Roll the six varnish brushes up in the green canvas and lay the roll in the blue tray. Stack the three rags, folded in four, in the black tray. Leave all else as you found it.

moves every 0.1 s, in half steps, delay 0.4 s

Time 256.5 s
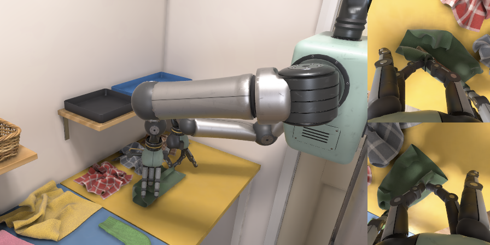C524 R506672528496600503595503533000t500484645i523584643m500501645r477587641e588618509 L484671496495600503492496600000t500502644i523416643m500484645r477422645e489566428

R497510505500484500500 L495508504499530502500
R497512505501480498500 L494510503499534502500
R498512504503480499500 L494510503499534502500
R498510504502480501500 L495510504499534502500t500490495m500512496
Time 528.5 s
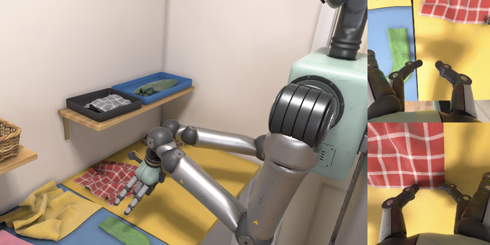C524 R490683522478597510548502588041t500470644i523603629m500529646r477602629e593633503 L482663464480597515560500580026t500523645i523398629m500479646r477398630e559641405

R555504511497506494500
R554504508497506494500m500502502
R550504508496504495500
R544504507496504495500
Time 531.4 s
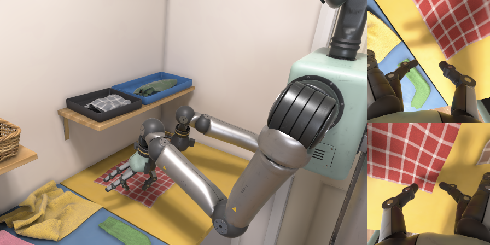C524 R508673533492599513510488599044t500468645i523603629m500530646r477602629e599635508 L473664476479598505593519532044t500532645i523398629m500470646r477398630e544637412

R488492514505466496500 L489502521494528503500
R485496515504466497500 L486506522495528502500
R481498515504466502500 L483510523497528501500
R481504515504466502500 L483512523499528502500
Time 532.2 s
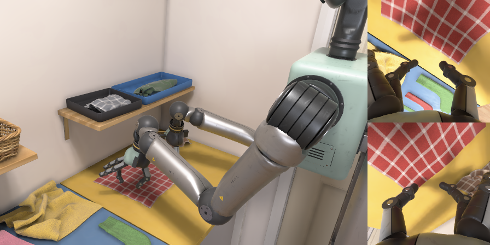C524 R500670540490598519456478587044t500468645i523603629m500530646r477602629e592631513 L466667486476597504596524485044t500532645i523398629m500470646r477398630e534632419

R482504517504466502500 L484514521502526501500
R480504517503468504500 L486514518500522500500
R484506514501472503500e481484519 L489514512500516500500
R487510511501476503500e485486519 L494516506502510501500e478490499
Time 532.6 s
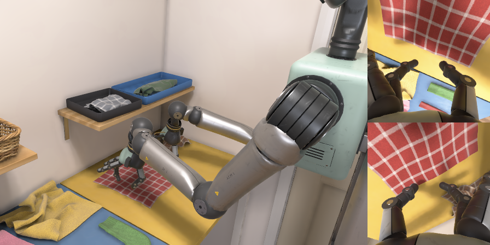C524 R496671544485597517437477574044t500468645i523603629m500530646r477602629e591630513 L462670491477597508591524466044t500532645i523398629m500470646r477398630e531630421

R494514508502484501500 L499518502
R498518504500492500500 L501518498
R500520500 L504518497500500500500
R501520498 L503518499
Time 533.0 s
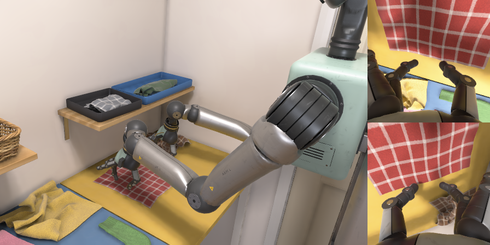C524 R491673548479597514420474555044t500468645i523603629m500530646r477602629e587627517 L459674496479597512584524451044t500532645i523398629m500470646r477398630e526627422

R503520499 L503516499
R502516501 L501512498
R503512499 L501508498
R501506498
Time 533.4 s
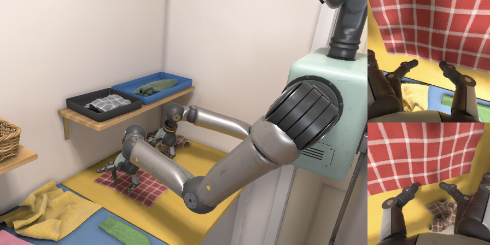C524 R490677549478597513417474550044t500468645i523603629m500530646r477602629e587627518 L459678496479597513583524450044t500532645i523398629m500470646r477398630e525627421

L503504499
Rt500499500
hold
hold
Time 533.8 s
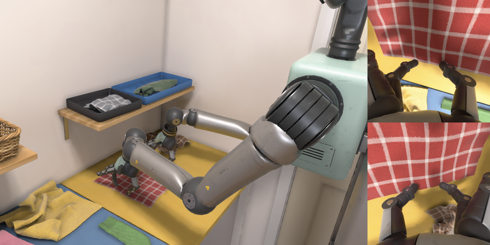C524 R490681549478597513417474550044t500469645i523603629m500530646r477602629e588627520 L459681496479597512583524450043t500531645i523398629m500470646r477398630e524627420

hold
Lt500502501e509504500
Le519510503
Le520510501
Le517508502
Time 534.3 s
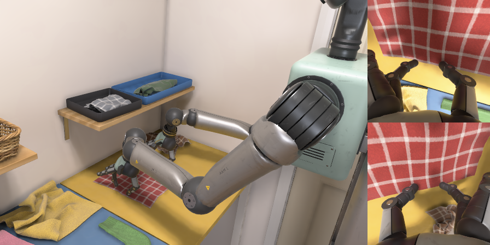C524 R490681549478597513417475550044t500469645i523603629m500530646r477602629e588626520 L459681496479597512583524450043t500531645i523398629m500470646r477398630e524627420

Rt500498500 L501504498t500503501
Le513506505
R504502497 L504504497
R506502497 L506504497
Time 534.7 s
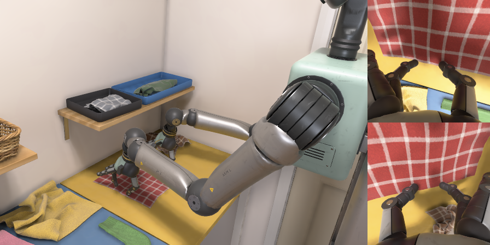C524 R490681549478597513417475550044t500469645i523603629m500530646r477602629e588626520 L459681496480597512583524450043t500531645i523398629m500470646r477398630e528629421

R510502494 L510506494500500500500
R515502490501500498500 L517506489498500499500t500504501
R521502486499500497500t500497501 L524504485497500496500
R527504483497500496500 L527504483497500496500t500506501
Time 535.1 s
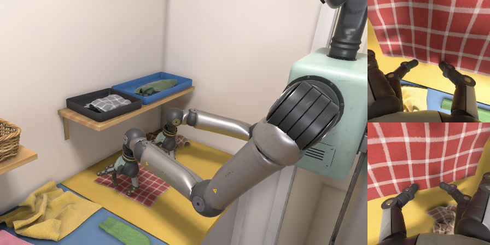C524 R490681548478597513417474550043t500469644i523603629m500530646r477602629e588627519 L459681496479597513583524450043t500530645i523398629m500470646r477398630e531630421

R531504480497500494500 L531506480497500496500
R535506476495500493500 L535506476497500494500t500506501
R537506472496500491500t500496501 L539506473495500493500
R539506473496500491500 L539506473495500493500t500506501
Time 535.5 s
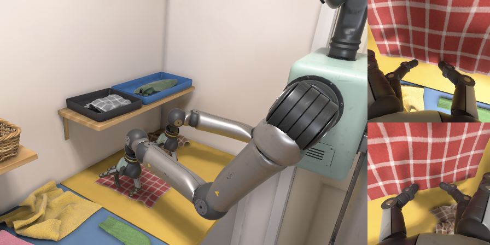C524 R494681546480597512417476550043t500470644i523603629m500530646r477602629e591629517 L462681493481598511584522450042t500530645i523398629m500470646r477398630e533632420

R538506475494500490500 L538508475495500493500t500506501
R538508475494500490500t500495501 L538508475496500491500
R535508476494500490500 L535508476494500490500
R533508477492500489500 L534508479492500489500t500506501
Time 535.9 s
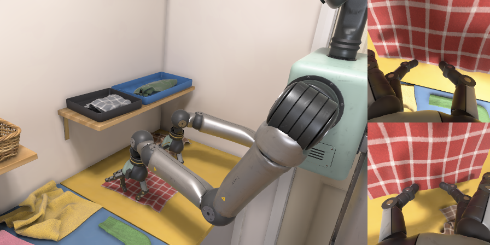C524 R501682542485598510416482551043t500470644i523603629m500530646r477602629e592631512 L469681489485599509584517449043t500531645i523398629m500470646r477398630e537634418

R528508481493500487500t500494502 L528508481492500489500
R525508484493500487500 L525508484493500487500
R521508486494500490500 L521508486494500490500
R515508488495500493500 L514508491495500493500
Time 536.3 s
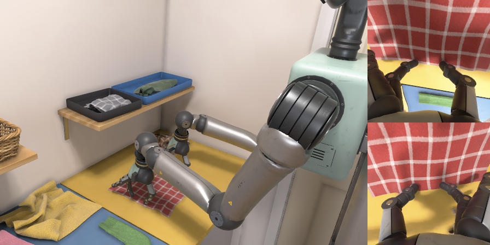C524 R509682536492600504415491552043t500469644i523603629m500530646r477602629e594634504 L477682484493600504585508449044t500532645i523398629m500470646r477398630e543636417

R511506492498500495500 L510506494
Lt500503500
Lt500497500i500500501m500504500
Rt500497500 Lt500492498i500504503m500511498r500502502
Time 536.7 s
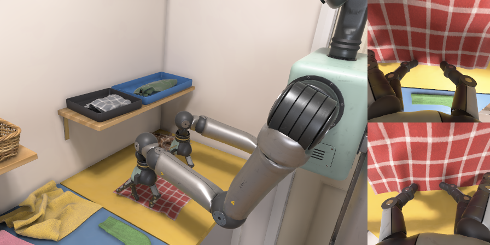C524 R512683534500600500414500552045t500467645i523603629m500530646r477602629e592633501 L481683481500600500586500448046t500533645i523398629m500470646r477398630e544636419

Rt500498500 Lt500487497i500506505m500517496r500506505
Lt500487497i500509507m500515496r500508507
Rm500500501 Lt500492499i500506505m500507499r500508506
Rt500499500 Li500504503m500501501r500507505
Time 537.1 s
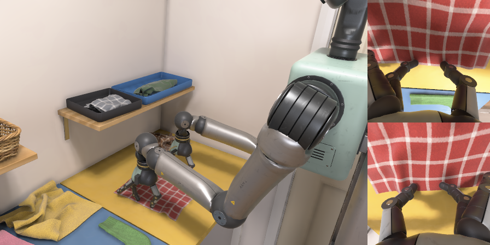C524 R513683534501600500414501552045t500467646i523603629m500530646r477602629e592633501 L481683481501600500586499448042t500533645i523398629m500473646r477398630e545636419

Lt500499501m500498502
Li500499499m500497502r500499499
Rt500500499 Li500497497m500497502r500494496
Lt500500501i500495496r500492494
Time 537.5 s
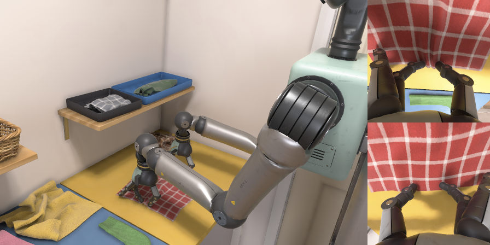C524 R512683534501600500414500552045t500467645i523603629m500530646r477602629e592633501 L481683481501600499586499448019t500522643i523409639m500486643r477409639e545636419

Rt500505500m500496500 Lt500494499i500497498m500507498r500492494
Rm500495500 Lt500487496i500503502m500517493r500496497
Lt500481493m500526487r500498499
Rt500505500m500495500 Lt500483494i500505503r500501500
